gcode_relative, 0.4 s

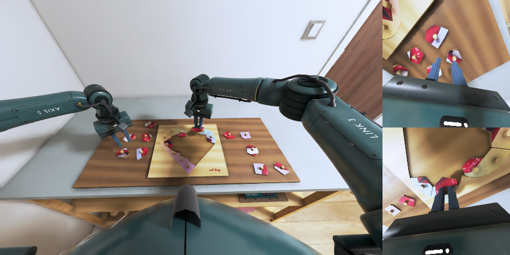R 554 -50 76, 0 0 -100, 34 94 0, 11. L 460 268 87, 0 0 -100, -59 81 0, 27. Base. Camera 111 -2 499, 71 -2 -70, -3 -100 0

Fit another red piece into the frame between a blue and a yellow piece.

T1 G91 G1 X-7.5 Y23.4 Z-9.0 A0.3 B0.0 C3.6 S0.0
T2 G91 G1 X-9.7 Y22.5 Z-9.5 A-0.4 B-0.3 C1.7 S26.8
